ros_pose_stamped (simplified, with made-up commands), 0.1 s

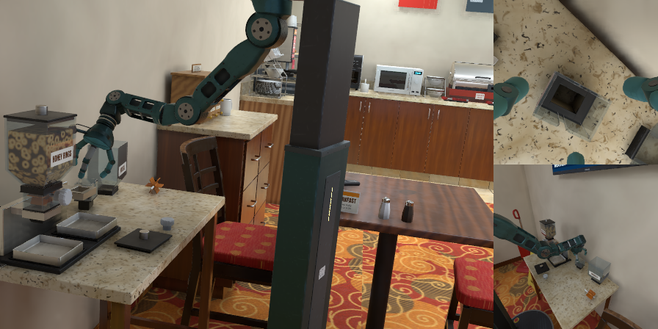R 591 193 132, 30 17 -94, 50 -87 0, 95, tips 0 -55 153, 48 28 153, -48 28 152. Base. Camera -677 1449 585, 46 -86 -22, -87 -49 8
pose: {position: {x: 0.5908, y: 0.1929, z: 0.1321}, orientation: {x: -0.951, y: -0.255, z: -0.167, w: 0.044}}
gripper: {position: 0.0947}
thumb: {thumb_x: 0.0000, thumb_y: -0.0555, thumb_z: 0.1530}
index: {index_x: 0.0483, index_y: 0.0279, index_z: 0.1527}
middle: {middle_x: -0.0482, middle_y: 0.0278, middle_z: 0.1523}
base: {forward: 0.0000, left: 0.0000, turn_left: 0.000}

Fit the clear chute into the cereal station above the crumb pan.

pose: {position: {x: 0.5908, y: 0.1930, z: 0.1321}, orientation: {x: -0.951, y: -0.255, z: -0.167, w: 0.044}}
gripper: {position: 0.0953}
thumb: {thumb_x: 0.0000, thumb_y: -0.0557, thumb_z: 0.1530}
index: {index_x: 0.0485, index_y: 0.0281, index_z: 0.1527}
middle: {middle_x: -0.0483, middle_y: 0.0284, middle_z: 0.1523}
base: {forward: 0.0004, left: 0.0000, turn_left: 0.000}
